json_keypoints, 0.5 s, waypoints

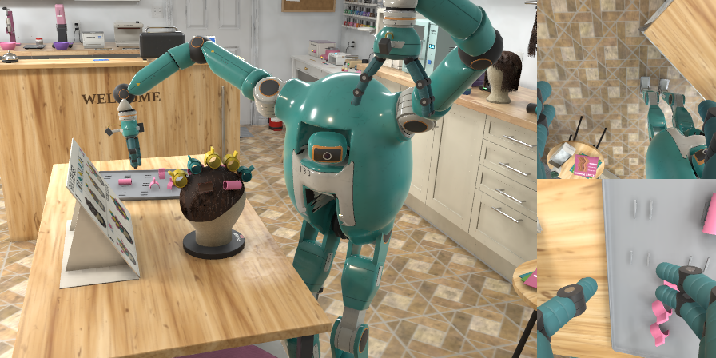R 227 -667 119, 7 21 -97, -70 -69 -20, 52, tips 0 -35 145, 12 34 147, -12 34 147. L 468 315 497, 0 0 -100, 0 -100 0, 126, tips 0 75 145, 12 -74 147, -12 -74 147. Base. Camera 1510 698 722, -79 -51 -34, -55 84 2
{"right": {"points": [217.9, -692.7, 236.3, 251.9, -642.2, 126.8, 201.4, -692.0, 112.1], "thumb": [0.0, -35.3, 145.1], "index": [11.5, 34.2, 146.6], "middle": [-11.5, 34.4, 146.6]}, "left": {"points": [467.6, 314.4, 616.5, 467.7, 241.6, 496.3, 467.5, 387.7, 496.7], "thumb": [0.0, 75.1, 145.5], "index": [11.5, -74.1, 146.5], "middle": [-11.5, -74.1, 146.5]}, "base": [0.0, 0.0, 0.000]}

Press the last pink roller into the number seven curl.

{"right": {"points": [195.4, -766.2, 193.9, 220.6, -742.0, 73.5, 165.7, -789.3, 74.3], "thumb": [0.0, -34.7, 145.2], "middle": [-11.5, 34.3, 146.9]}, "left": {"points": [467.8, 314.3, 616.3, 467.8, 241.6, 496.2, 467.6, 387.7, 496.5]}}
